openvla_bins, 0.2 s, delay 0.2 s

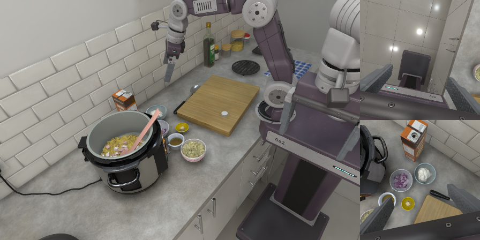R -56 -212 950, -24 63 74, -7 -77 64, 110. L 288 43 493, 10 73 68, -73 -41 55, 110. Camera 807, -10 -73 -68

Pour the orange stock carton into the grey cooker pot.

100 138 140 129 137 154 229 128 128 128 128 128 128 255
